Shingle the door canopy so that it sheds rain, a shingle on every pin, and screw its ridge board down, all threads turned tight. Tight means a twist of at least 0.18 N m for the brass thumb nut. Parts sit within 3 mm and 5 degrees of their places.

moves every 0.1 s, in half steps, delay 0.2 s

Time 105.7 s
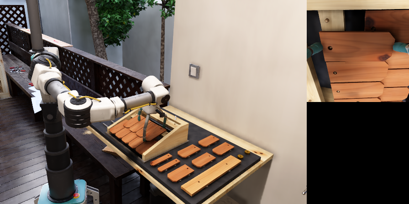C523 R502659543498594534402505481147t500423700i566539699m425543699e434596461

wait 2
Rt500490500i508505500
hold
Rt500490500i508505500
Rt500495499i504503499
Rt500501500i501500500
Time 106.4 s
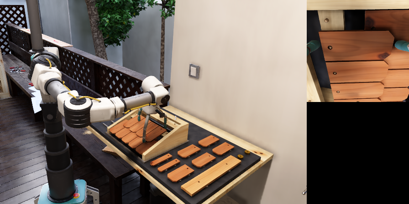C523 R501659543498594534402505481158t500414700i573542700m425543699e434596461

Ri499499500
Rt500503500
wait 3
R491476501499494498500t500499500i501501500
R483454500497488495500
R467430508492468488500
R451420516486450483500
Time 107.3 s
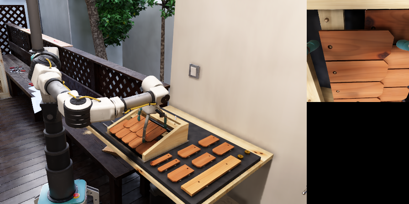C523 R501658543498594534402505480160t500414699i575543699m425543699e434596461

R441422528484432480500
R439428534481422479500
R440436536479416480500
R443442536478414481500
R445444537477412484500
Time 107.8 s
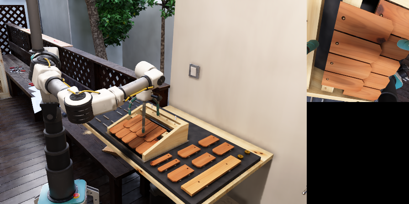C523 R492645546499597525417512446160t500414699i575544699m425543699e436591462

R448444538478412486500
R450440541478412489500e546470546
R451436545479414490500e547464548
R454436546481426493500e545454552
R457442544483440497500e537452545
